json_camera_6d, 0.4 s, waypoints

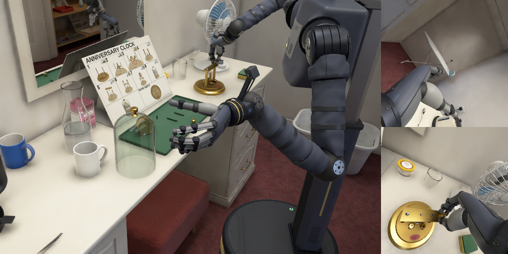R 126 -330 1814, -6 86 51, -58 -44 68, 7, tips 16 37 124, 24 58 125, 6 59 125, -10 40 59, -21 40 54. L -32 -20 767, -98 -9 -18, -10 -59 80, 96, tips 15 12 123, 21 -106 124, 4 -106 125, -13 -107 122, -28 -104 102. Camera 762, 5 -86 -51
{"right": {"position": [0.126, -0.330, 1.814], "rotation": [-0.810, 0.256, -0.528, -0.584, -0.443, 0.681], "gripper": 0.007, "thumb": [0.016, 0.037, 0.124], "index": [0.024, 0.058, 0.125], "middle": [0.006, 0.059, 0.125], "ring": [-0.010, 0.040, 0.059], "little": [-0.021, 0.040, 0.054]}, "left": {"position": [-0.032, -0.020, 0.767], "rotation": [0.181, -0.799, -0.573, -0.097, -0.595, 0.798], "gripper": 0.096, "thumb": [0.015, 0.012, 0.123], "index": [0.021, -0.106, 0.124], "middle": [0.004, -0.106, 0.125], "ring": [-0.013, -0.107, 0.122], "little": [-0.028, -0.104, 0.102]}}

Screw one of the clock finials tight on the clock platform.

{"right": {"position": [0.127, -0.331, 1.813], "rotation": [-0.825, 0.245, -0.510, -0.563, -0.449, 0.695], "gripper": 0.000, "thumb": [0.019, 0.063, 0.113], "index": [0.021, 0.045, 0.120], "middle": [0.006, 0.047, 0.119], "ring": [-0.010, 0.042, 0.057], "little": [-0.021, 0.041, 0.052]}, "left": {"position": [-0.032, -0.020, 0.767], "rotation": [0.181, -0.799, -0.574, -0.097, -0.595, 0.798], "gripper": 0.096, "thumb": [0.015, 0.012, 0.123], "index": [0.021, -0.106, 0.124], "middle": [0.004, -0.106, 0.125], "ring": [-0.013, -0.107, 0.122], "little": [-0.028, -0.104, 0.102]}}
